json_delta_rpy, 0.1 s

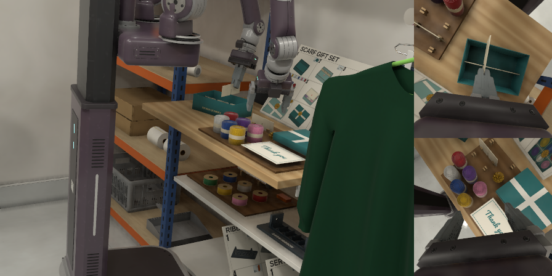R 310 -297 148, 13 48 -87, 97 -25 1, 94. L 395 131 112, -31 -22 -92, -56 83 0, 2. Base. Camera -484 -1800 568, 36 88 -30, 93 -35 10

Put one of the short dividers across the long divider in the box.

{"left": {"position": {"x": 0.0, "y": 0.3, "z": -2.3}, "rotation": {"roll": 0.0, "pitch": -0.5, "yaw": -0.7}, "grip": 0.00}}
